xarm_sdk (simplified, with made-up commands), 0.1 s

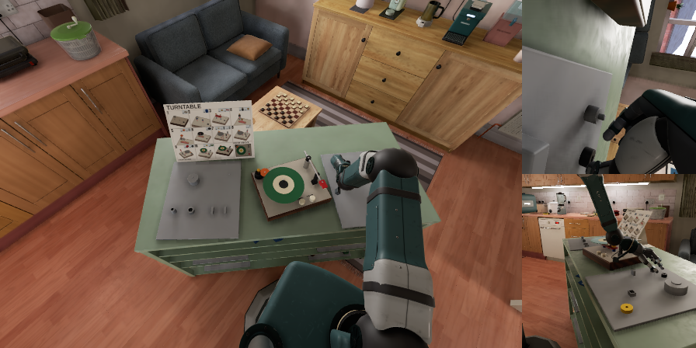R 727 185 38, 73 -35 -59, 43 90 0, 19, tips 15 23 125, 15 71 126, 6 43 74. Base. Head 32 58. Camera -2 210 903, 45 28 -85, 53 -85 0
arm.set_servo_cartesian([727.4, 185.3, 38.2, -179.9, 53.7, 154.5])
arm.set_gripper_position(170)
arm.move_thumb(15.2, 22.7, 124.6)
arm.move_index(15.2, 70.7, 125.9)
arm.move_middle(6.1, 43.2, 74.0)
base.move(0.0, 0.0, 0.0)
head.move(32.0, 58.0)

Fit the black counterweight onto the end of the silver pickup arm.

arm.set_servo_cartesian([734.5, 181.5, 33.1, -179.9, 53.7, 154.0])
arm.move_thumb(15.2, 22.4, 124.6)
arm.move_index(15.0, 71.2, 126.0)
arm.move_middle(6.0, 43.2, 74.1)
head.move(32.2, 58.0)
